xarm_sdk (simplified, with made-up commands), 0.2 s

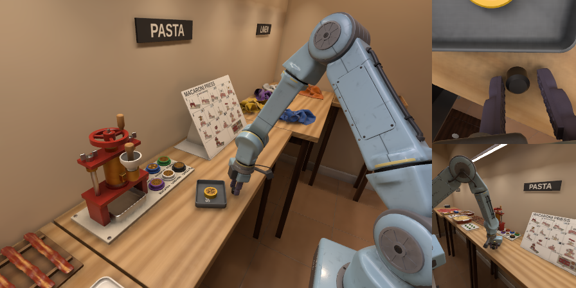R 453 -199 19, 10 10 -99, 67 -75 -1, 31. Base. Camera 266 385 528, 38 -79 -48, -88 -46 7
arm.set_servo_cartesian([453.1, -199.2, 18.6, -179.6, -8.1, 41.7])
arm.set_gripper_position(371)
base.move(0.0, 0.0, 0.0)

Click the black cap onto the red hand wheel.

arm.set_servo_cartesian([455.3, -202.1, 18.6, -179.6, -8.0, 41.7])
